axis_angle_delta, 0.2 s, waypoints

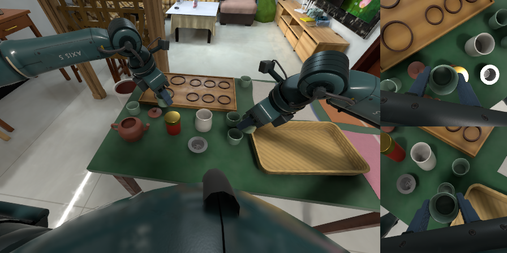R 425 -113 128, 30 29 -91, 71 -71 0, 50. L 497 152 130, 23 -24 -94, -71 -71 1, 49. Base. Head 8 50. Camera 106 11 460, 64 9 -77, 14 -99 0

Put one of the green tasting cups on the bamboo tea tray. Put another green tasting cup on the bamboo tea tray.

right position: 2.0 -0.5 0.0; rotation: 0.02 -0.93 -0.36 0.1; gripper: 4.8
left position: 3.7 -1.8 0.0; rotation: -0.16 -0.98 0.13 0.4; gripper: 4.7
base: 0.0 0.0 0.0
head: -0.1 -0.2
